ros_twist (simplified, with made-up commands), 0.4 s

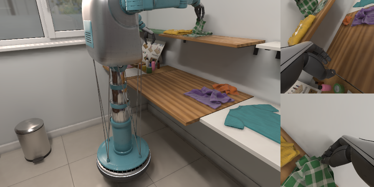R 718 -34 1284, 30 6 -95, 94 17 31, 0, tips 14 41 125, 21 50 125, 4 49 125. L 404 219 1094, 0 0 -100, -87 50 0, 29, tips 15 -25 124, 21 -68 126, 4 -69 125. Base. Camera -441 -1121 1328, 44 80 -41, 87 -49 -2

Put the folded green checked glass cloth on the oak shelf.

right_twist: {linear: {x: -0.023, y: -0.005, z: -0.018}, angular: {x: -0.02, y: 0.07, z: 0.00}}
right_gripper: {position: 0.000}
right_thumb: {thumb_x: 0.000, thumb_y: 0.000, thumb_z: 0.000}
right_index: {index_x: 0.000, index_y: 0.000, index_z: 0.000}
right_middle: {middle_x: 0.000, middle_y: 0.000, middle_z: 0.000}
left_twist: {linear: {x: 0.000, y: 0.000, z: 0.000}, angular: {x: 0.00, y: 0.00, z: 0.00}}
left_gripper: {position: 0.029}
left_thumb: {thumb_x: 0.000, thumb_y: 0.000, thumb_z: 0.000}
left_index: {index_x: 0.000, index_y: 0.000, index_z: 0.000}
left_middle: {middle_x: 0.000, middle_y: 0.000, middle_z: 0.000}
cmd_vel: {linear: {x: 0.000, y: 0.000}, angular: {z: 0.000}}
